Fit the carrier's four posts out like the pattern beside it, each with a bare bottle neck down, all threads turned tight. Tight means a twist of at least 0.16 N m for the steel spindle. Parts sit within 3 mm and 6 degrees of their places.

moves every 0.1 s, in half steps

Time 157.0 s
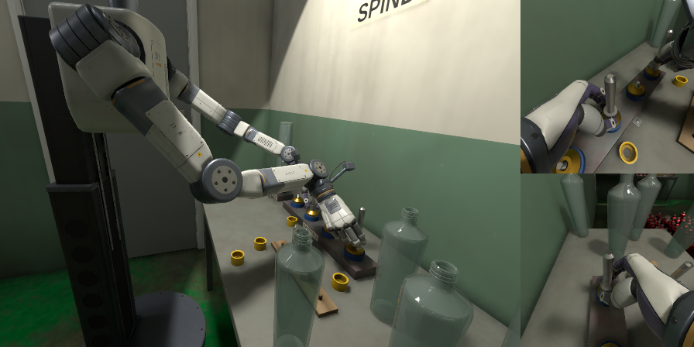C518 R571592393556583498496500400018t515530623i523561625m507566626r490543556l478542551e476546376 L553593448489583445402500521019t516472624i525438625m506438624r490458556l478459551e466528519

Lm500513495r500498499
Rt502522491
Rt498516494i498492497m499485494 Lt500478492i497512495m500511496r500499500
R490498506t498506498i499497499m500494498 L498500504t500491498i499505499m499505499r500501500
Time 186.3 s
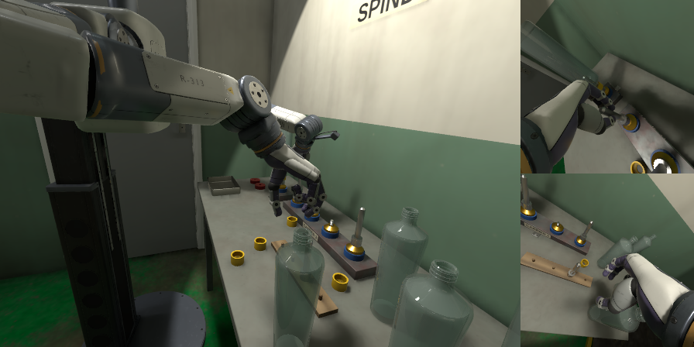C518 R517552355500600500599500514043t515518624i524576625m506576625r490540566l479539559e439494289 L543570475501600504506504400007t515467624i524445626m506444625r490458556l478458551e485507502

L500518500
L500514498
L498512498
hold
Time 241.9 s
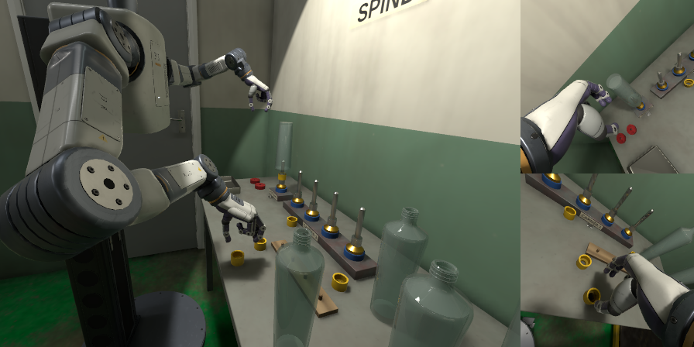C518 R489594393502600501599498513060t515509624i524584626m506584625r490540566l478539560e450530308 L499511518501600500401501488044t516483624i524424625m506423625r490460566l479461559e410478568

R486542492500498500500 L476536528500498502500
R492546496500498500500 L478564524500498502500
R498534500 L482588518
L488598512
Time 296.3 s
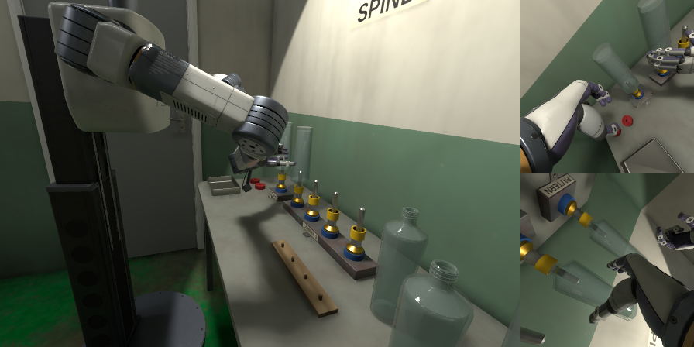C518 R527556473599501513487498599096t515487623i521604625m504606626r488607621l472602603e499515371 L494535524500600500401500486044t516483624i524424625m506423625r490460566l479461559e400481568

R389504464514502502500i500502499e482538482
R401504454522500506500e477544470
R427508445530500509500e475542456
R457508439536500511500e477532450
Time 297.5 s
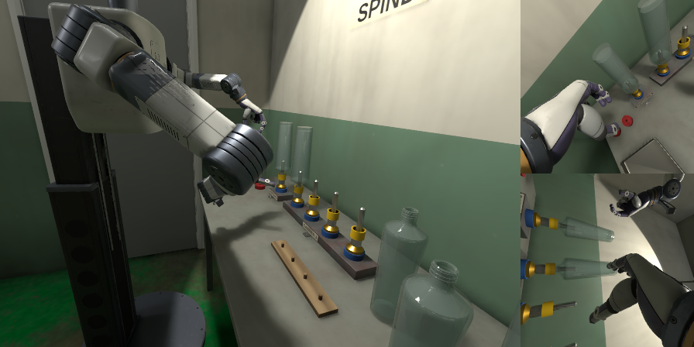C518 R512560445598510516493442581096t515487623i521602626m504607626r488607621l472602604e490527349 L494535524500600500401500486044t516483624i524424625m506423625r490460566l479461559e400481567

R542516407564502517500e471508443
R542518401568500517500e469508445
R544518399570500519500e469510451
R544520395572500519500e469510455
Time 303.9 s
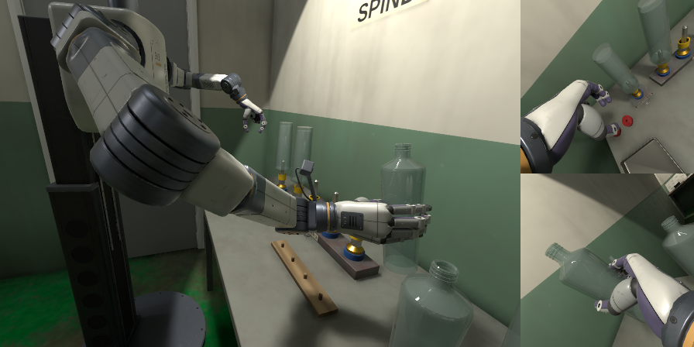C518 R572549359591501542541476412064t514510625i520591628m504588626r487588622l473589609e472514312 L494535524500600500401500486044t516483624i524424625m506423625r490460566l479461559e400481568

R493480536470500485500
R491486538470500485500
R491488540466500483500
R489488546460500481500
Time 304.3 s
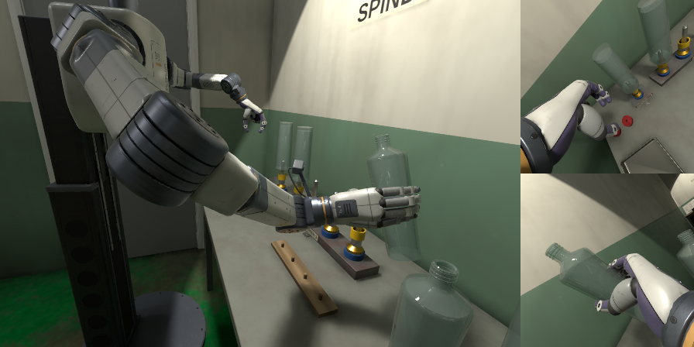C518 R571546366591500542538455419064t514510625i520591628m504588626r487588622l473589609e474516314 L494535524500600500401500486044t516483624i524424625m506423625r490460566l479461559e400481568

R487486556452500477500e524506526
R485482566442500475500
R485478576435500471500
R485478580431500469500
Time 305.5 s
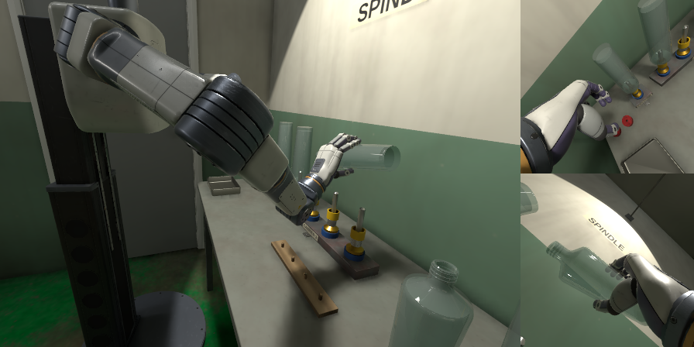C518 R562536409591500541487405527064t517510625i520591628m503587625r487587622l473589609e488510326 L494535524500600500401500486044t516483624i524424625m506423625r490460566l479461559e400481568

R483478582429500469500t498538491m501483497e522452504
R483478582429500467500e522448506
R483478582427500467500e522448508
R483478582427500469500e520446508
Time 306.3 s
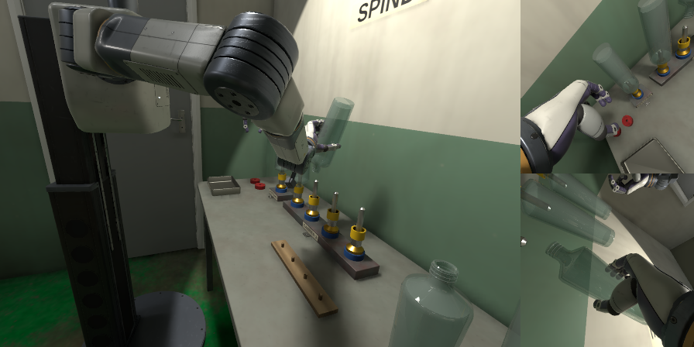C518 R556529438591499541460471587064t516510625i521591628m504587625r488587622l473589609e496492331 L494535524500600500401500486044t516483624i524424625m506423625r490460566l479461559e400481568

R489488542462500483500
R489490536468498485500
R491494530474500488500
R494506524478500492500
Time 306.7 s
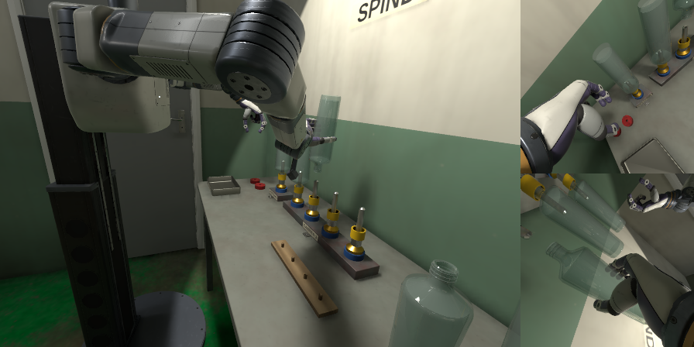C518 R554528445591499542458495591064t516510625i521591628m504587625r487587622l473589609e498487334 L494535524500600500401500486044t516483624i524424625m506423625r490460566l479461559e400481567

R496522516486500494500
R498534510492500498500
R500526502t496537491i501490501
R500510500
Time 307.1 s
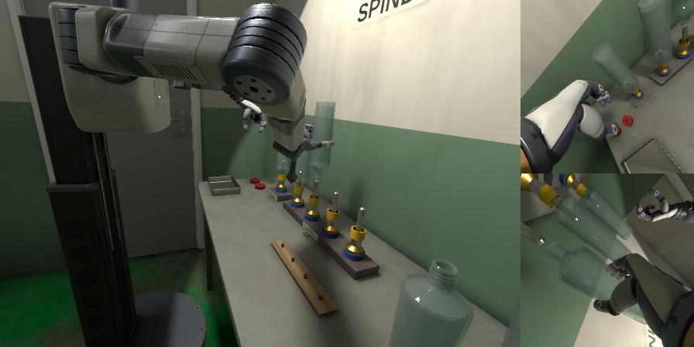C518 R554533447591500541459502591064t516510625i521592628m504587625r487587622l473589609e499489337 L494535524500600500401500486044t516483624i524424625m506423625r490460566l479461559e400481567

hold
hold
hold
hold
hold
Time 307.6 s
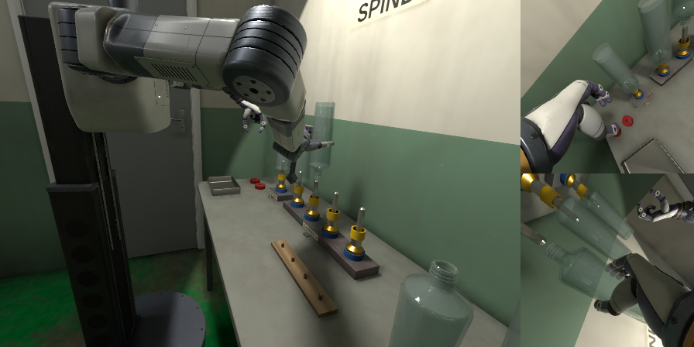C518 R554533447591500541459502591064t515510624i522591628m504587625r488588622l473589609e499489337 L494535524500600500401500486044t516483624i524424625m506423625r490460566l479461559e400481568

R498496500
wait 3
R498500498
R498504498502500502500t497537492i499491501m501482497r501494500
R498508498
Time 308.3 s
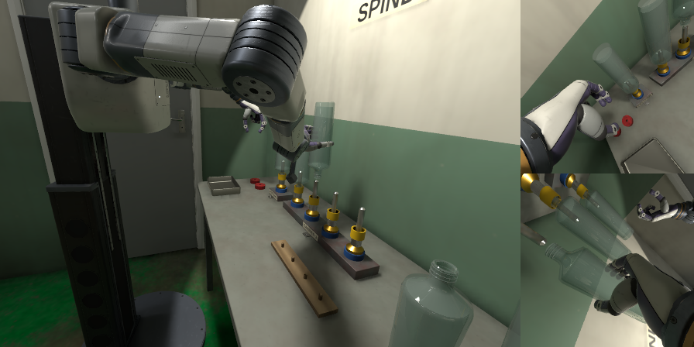C518 R553534447591500541459502591064t515510625i522591628m504588625r488588622l473589609e499489337 L494535524500600500401500486044t516483624i524424625m506423625r490460566l479461559e400481568

R498510498
R498512500
R498518500e504506510
R498528500
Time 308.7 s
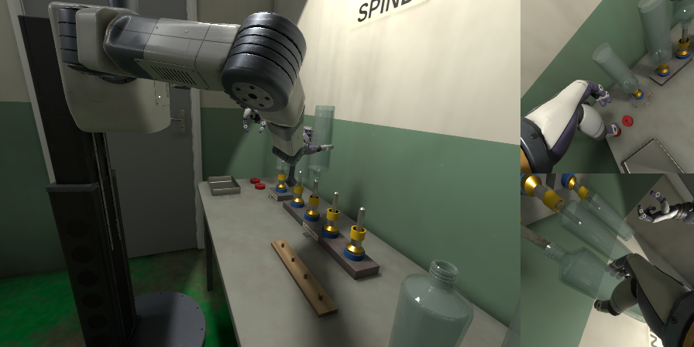C518 R553536447591500541459501591064t515510625i521591628m505588625r488588622l473589609e499491338 L494535524500600500401500486044t516483624i524424625m506423625r490460566l479461559e400481568

R500538500
R500546500
R498548500
R498546500
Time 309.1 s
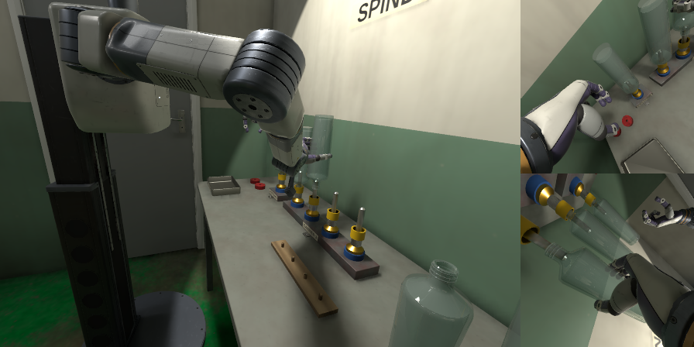C518 R553545447591500541459501591064t515510625i521591628m505588625r488588622l473589609e499495340 L494535524500600500401500486044t516483624i524424625m506423625r490460566l479461559e400481568

R498546500
R500546500
R500546500e502522518
R498534500
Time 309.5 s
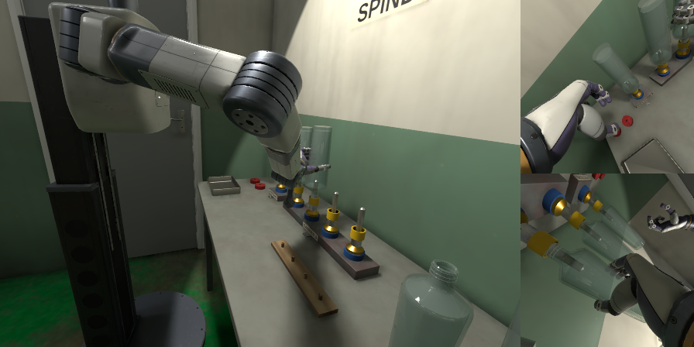C518 R553554447591500541459501591064t515510625i521591628m505588625r488588622l473589609e499501343 L494535524500600500401500486044t516483624i524424625m506423625r490460566l479461559e400481568

R498518500
R500506498
hold
hold
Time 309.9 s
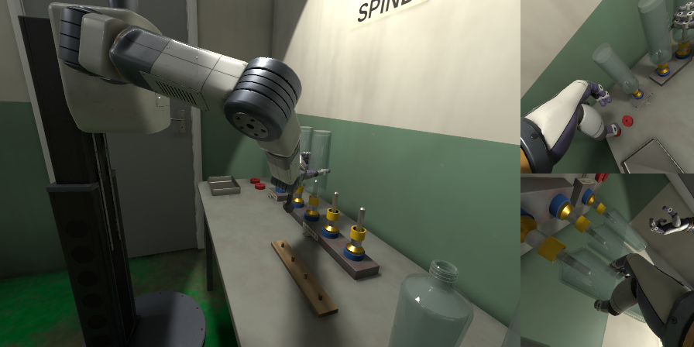C518 R553556447591500541459501591064t515510625i521591628m505588625r488588622l473589609e499502344 L494535524500600500401500486044t516483624i524424625m506423625r490460566l479461559e400481568

R498498500
hold
R498500500t498519498i500496501m500491499r500497500
R498498500t501500500i500499500m500499500r500499500
Rt500498500i500502500m500502500r500502500l500502499
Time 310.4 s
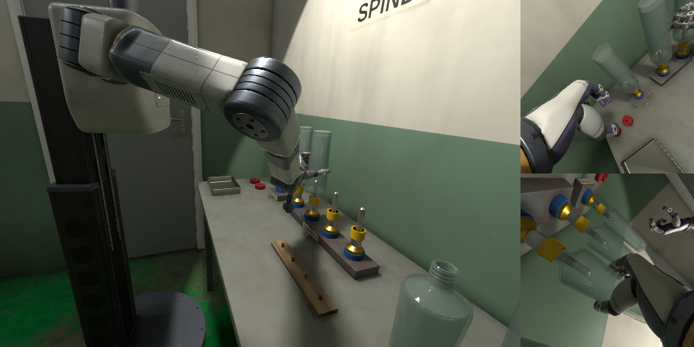C518 R553556447591500541459501591068t516508625i522592628m505588626r488588622l473589609e499502344 L494535524500600500401500486044t516483624i524424625m506423625r490460566l479461559e400481568

R496498498t500497500i500503500m500504500r500505500l500504499
Rt499487499i500507499m500511500r500512500l500509496
R496502498t500477497i499509498m500518500r500517500l500512495
R488502494t500480497i499510497m500514500l499511495
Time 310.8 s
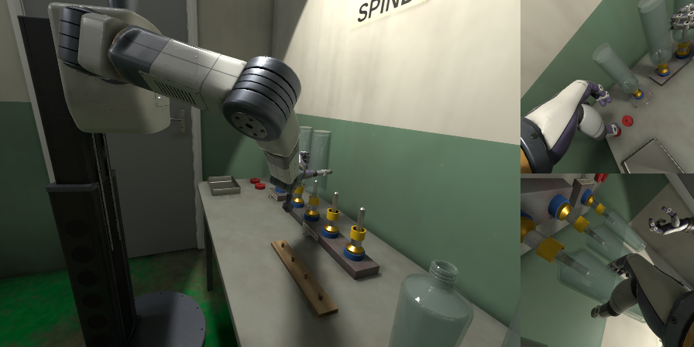C518 R552556447591500541459501591096t515491623i521601626m505602626r488602622l473599605e499502343 L494535524500600500401500486044t516483624i524424625m506423625r490460566l479461559e400481567

R474502488t500491498i500506498
R454500479i500503499
R437500471t500502501r499501499l500501499e483498460
R429500461502500502500i500501500m499500500e479498454
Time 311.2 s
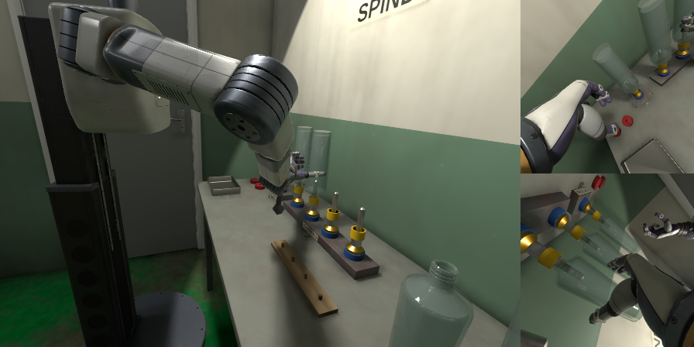C518 R543556442591501541459501591096t515487622i521605624m505606626r488606622l472603603e497502338 L494535524500600500401500486044t516483624i524424625m506423625r490460566l479461559e400481567

R433502453508500506500
R449504443518500512500
R469508431528500517500
R486510416538500523500e455520441
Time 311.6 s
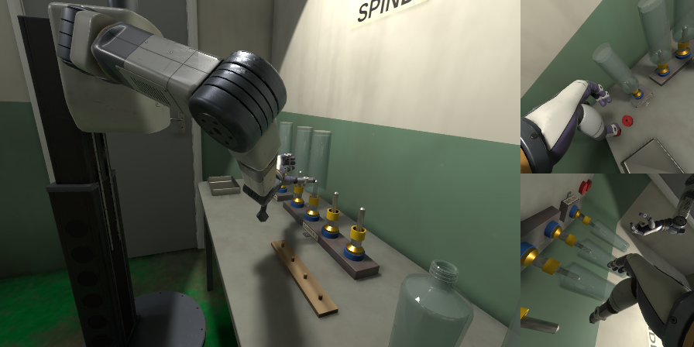C518 R535557433591503541459489591096t515487623i521604625m504606626r487607621l473601604e492503328 L494535524500600500401500486044t516483624i524424625m506423625r490460566l479461559e400481567

R492514400547500531500
R494516386555500535500
R492518378559500537500
R492520374561500539500
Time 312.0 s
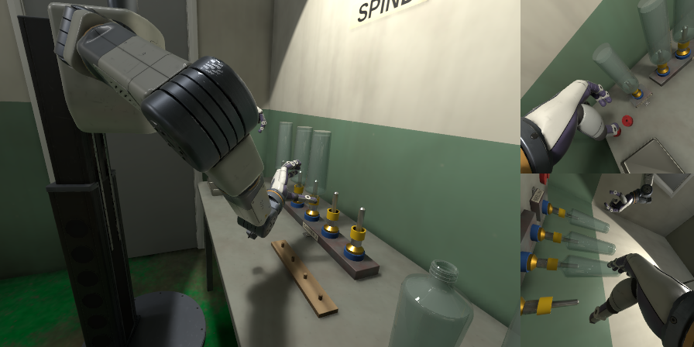C518 R534560413590508543465453581096t515487623i521604625m504606626r487607621l473601604e482507317 L494535524500600500401500486044t516483624i524424625m506423625r490460566l479461559e400481568

R492520372563500541500
R492518372563500541500
R492518370563502541500
R492518370561502539500
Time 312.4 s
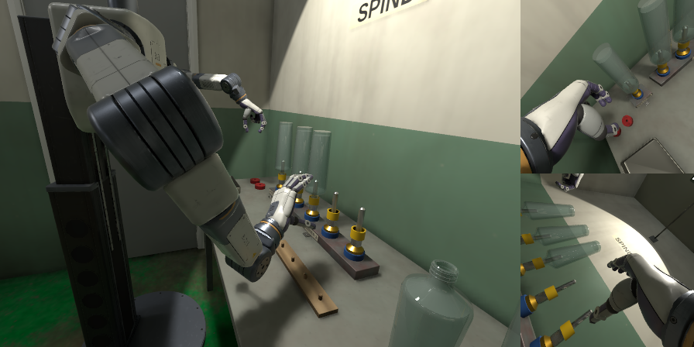C518 R532564386586514548486415550096t515487623i521604625m504606626r487607621l473601604e474510310 L494535524500600500401500486044t516483624i524424625m506423625r490460566l479461559e400481567

R494520370561502539500
R494520372563502541500e468514483
R494520372563502541500
R494520370563502541500
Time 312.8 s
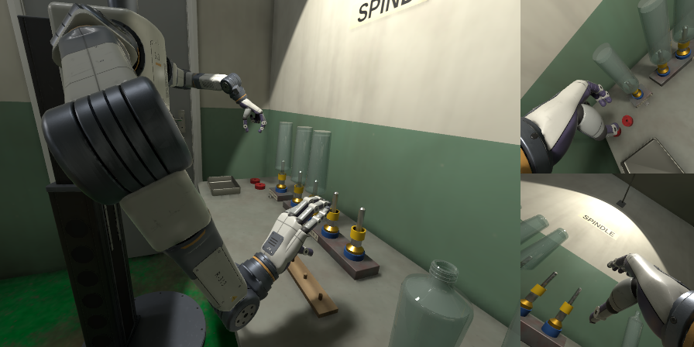C518 R530568362582516554511401512096t515487623i521604625m504606626r487607621l473601604e467512306 L494535524500600500401500486044t516483624i524424625m506423625r490460566l479461559e400481567

R494520372561502539500
R494522370563502541500
R494522372563502541500
R494522370563502541500
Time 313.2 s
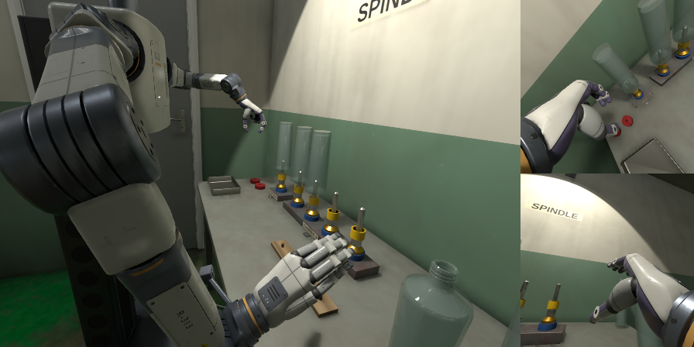C518 R529571338578514561536410474096t515487623i521604625m504606626r487607621l473601604e460514303 L494535524500600500401500486044t516483624i524424625m506423625r490460566l479461559e400481567

R494520372561502541500
R494520374559502541500
R494520380557502539500
R496520394551502535500
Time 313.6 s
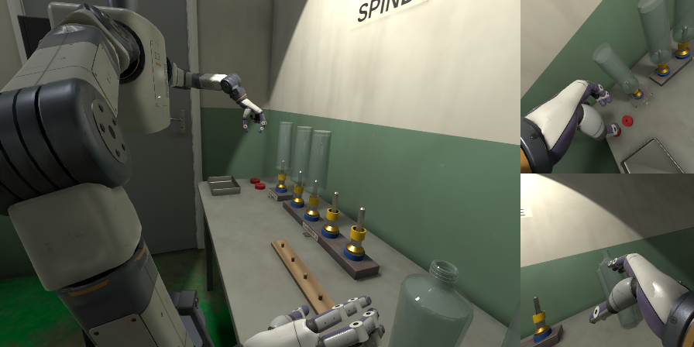C518 R528575315576510565556438445096t515487623i521604625m504606626r487607621l473601604e455513300 L494535524500600500401500486044t516483624i524424625m506423625r490460566l479461559e400481567

R496516408545502529500e490494492
R497514426538502525500e496494496
R497510440530500521500
R501510446528500519500
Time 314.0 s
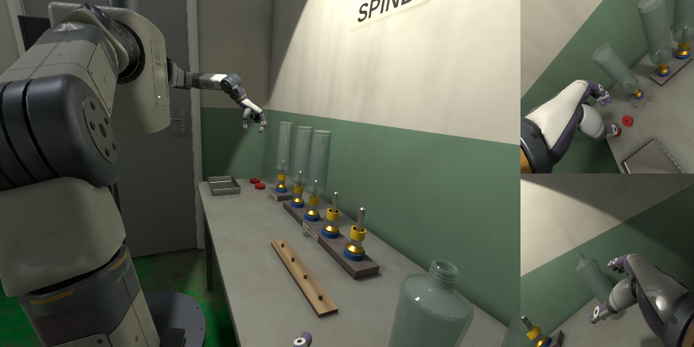C518 R527577301574506567563462433096t515487623i521604625m504606626r487607621l473601604e453512299 L494535524500600500401500486044t516483624i524424625m506423625r490460566l479461559e400481567

R501510448528500519500
R511510452530502519500
R523510458530502521500
R542512479530500521500
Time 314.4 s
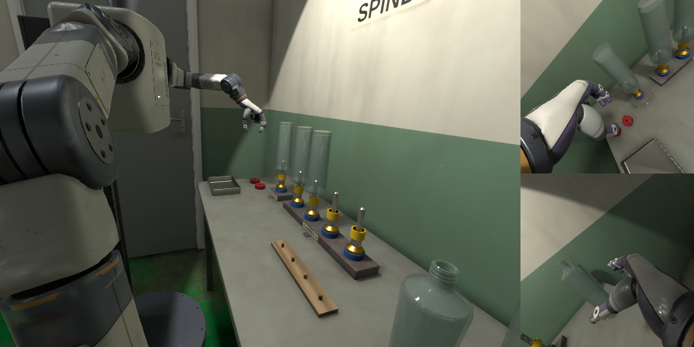C518 R529579293574503567566481428096t515487623i521604625m504606626r487607621l473601604e453512298 L494535524500600500401500486044t516483624i524424625m506423625r490460566l479461559e400481568

R560510501528500519500
R574508527520500514500
R577504543512502510500e536500515
R573502549506500506500
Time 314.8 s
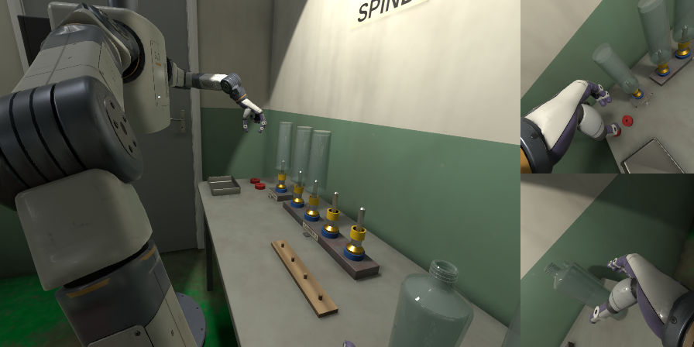C518 R543580297574500567567499426096t515487623i521604625m504606626r487607621l473601604e457512301 L494535524500600500401500486044t516483624i524424625m506423625r490460566l479461559e400481567

R559500547504500502500
R541500535
hold
R506500506
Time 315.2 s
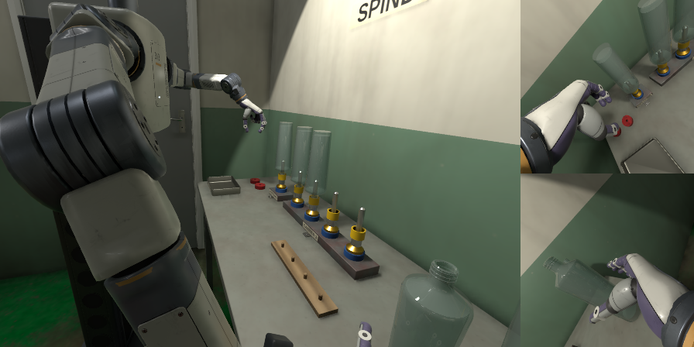C518 R550580303574500567567500426096t515487623i521604625m504606626r487607621l473601604e461513303 L494535524500600500401500487044t516483624i524424625m506423625r490460566l479461559e400481567

hold
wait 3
R500502498
hold
hold
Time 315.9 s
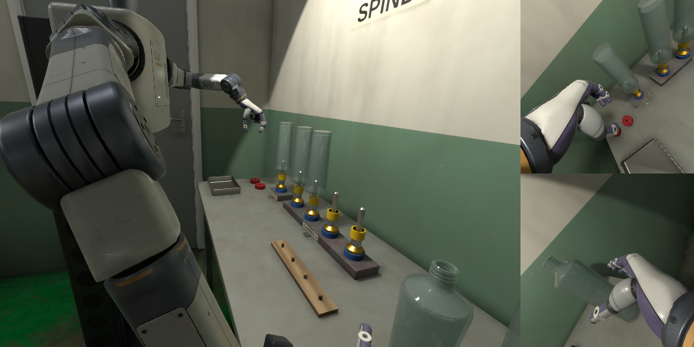C518 R550580303574500567567500426096t515487623i521604625m504606626r487607621l473601604e461514303 L494535524500600500401500486044t516483624i524424625m506423625r490460566l479461559e400481568

hold
R516500516t500505502i500495501m500495500r500494500l500495503
R531500533i500495501
R543500543i500496500r500494500
R539500537t500506501i500501499m500496500r500494500l500497501
